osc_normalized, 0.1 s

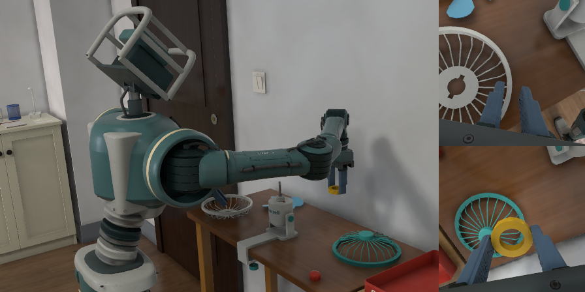R 587 -135 193, -1 0 -100, 19 98 0, 49. L 406 242 83, 47 -33 -82, -59 -81 -1, 21. Base. Camera -433 -1238 717, 48 84 -25, 86 -51 -7

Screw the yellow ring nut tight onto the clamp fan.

[0.000, 0.000, 0.000, 0.000, 0.000, 0.000, 0.17, 0.001, 0.001, -0.057, -0.002, 0.013, 0.000, 0.63, 0.000, 0.000, 0.000]
